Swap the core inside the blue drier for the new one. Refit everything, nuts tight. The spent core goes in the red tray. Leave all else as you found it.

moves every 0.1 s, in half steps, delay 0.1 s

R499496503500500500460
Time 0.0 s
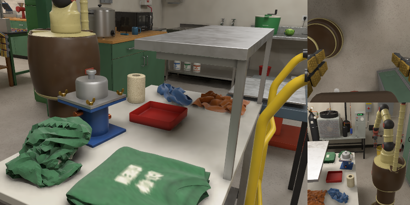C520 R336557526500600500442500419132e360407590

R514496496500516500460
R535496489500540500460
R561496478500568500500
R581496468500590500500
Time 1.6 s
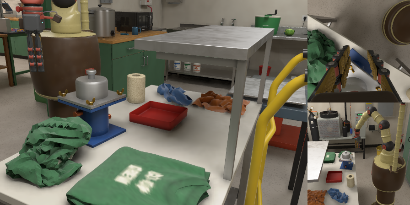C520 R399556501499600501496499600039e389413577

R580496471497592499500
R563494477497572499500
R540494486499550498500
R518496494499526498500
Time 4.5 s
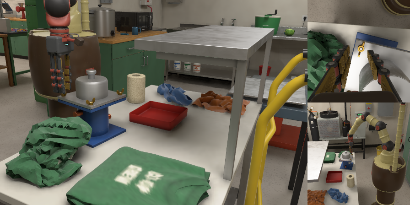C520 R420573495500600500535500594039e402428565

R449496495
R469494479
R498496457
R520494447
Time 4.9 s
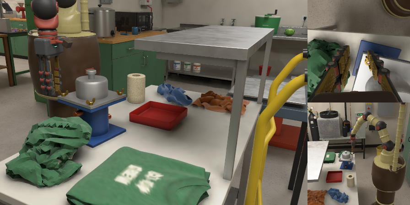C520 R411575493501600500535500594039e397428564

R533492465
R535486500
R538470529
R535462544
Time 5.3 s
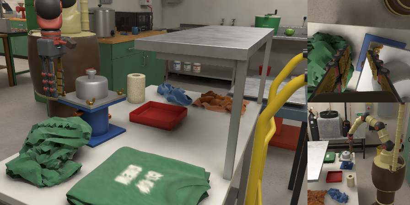C520 R417574488500600501534499594038e400431561

R520488542
R499524533
R467532522
R444512512
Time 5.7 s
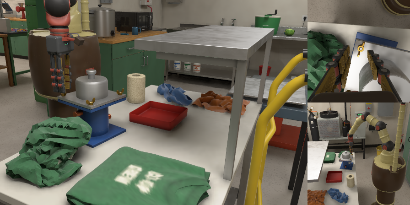C520 R420573495500600500535500594039e402428566

R447496496
R467492480
R498494457
R520496447
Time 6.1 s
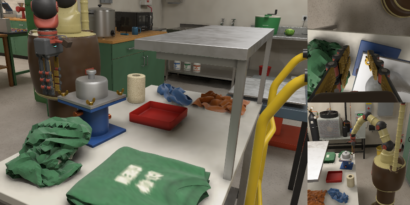C520 R411574493501600500535499594039e397428564

R534492466
R537488499
R539470526
R534462542
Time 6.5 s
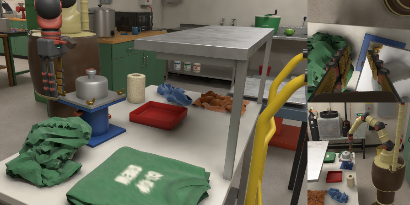C520 R417574488500600501534499594038e400431562

R520488542
R497526534
R468532524
R446510511
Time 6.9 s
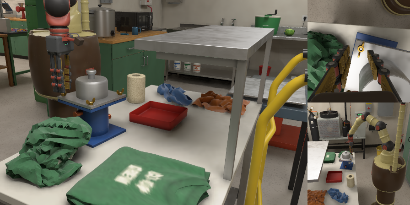C520 R420573495500600500535500594039e402428566

R449496495
R467494480
R496494458
R520494447
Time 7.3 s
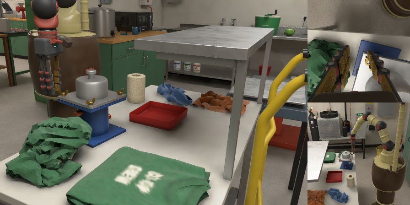C520 R411574493501600500535500594039e397428564

R534492466
R538488501
R538470529
R534462542
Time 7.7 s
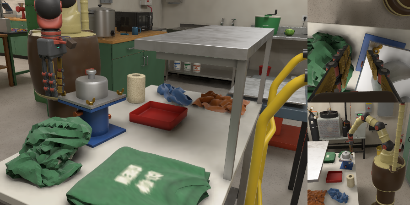C520 R416574487500600501534499594038e400431562

R520488542
R502526531
R496530516
R498510504
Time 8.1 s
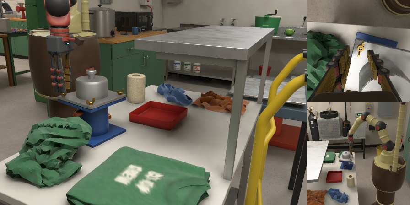C520 R420574495500600500535500594039e402428566

R499496503
hold
hold
hold
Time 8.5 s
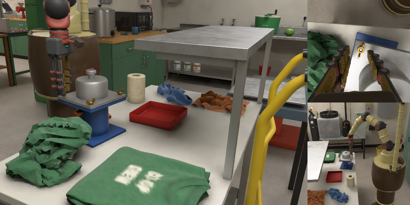C520 R420574495500600500535500594039e402428565

R472498507
R445498509
R443496499
R466494478
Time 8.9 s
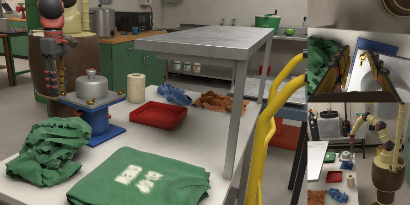C520 R413574496500600500535500594039e399427566

R497496455
R520496444
R534492466
R538486501
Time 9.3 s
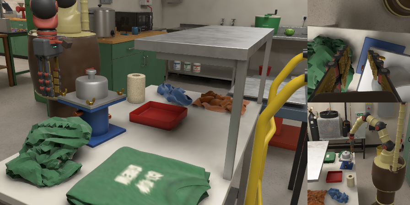C520 R413574487500600501535499594039e398431562

R538470529
R534462542
R518490543
R497524534
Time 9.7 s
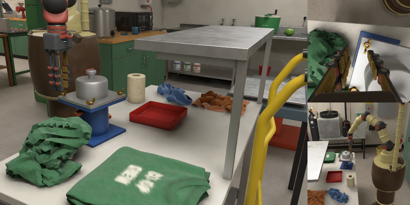C520 R421569492500600499535501594039e402427565

R468530524
R446510511
R447496496
R467494480
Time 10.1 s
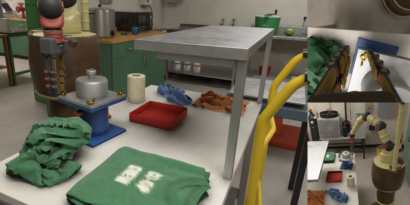C520 R413574496500600500535500594039e399427566

R498496457
R520496447
R534492466
R537488499
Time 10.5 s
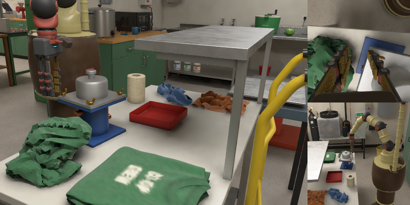C520 R413574488500600501535499594039e398431562

R538470529
R534462542
R520488542
R499526533
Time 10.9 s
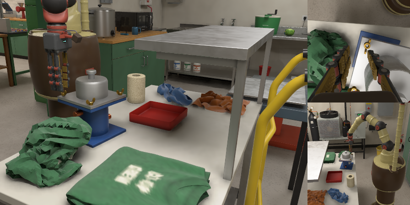C520 R420570491500600500534500594039e401427566

R473530521
R458510508
R459496501
R475494501
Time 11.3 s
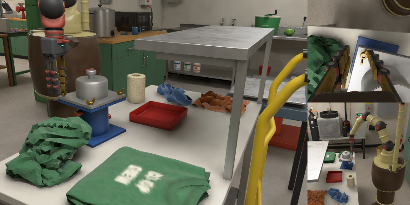C520 R416574495500600500535500594039e400428566

R510494508
R540498521500500500488
R539508519
R516516511
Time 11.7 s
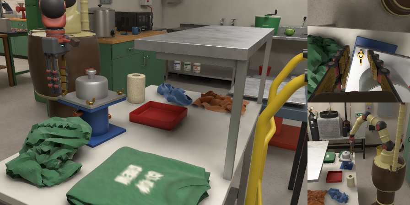C520 R418574497501600500535500594039e400427566

R499514503500500500500
hold
hold
R500494504500500500474
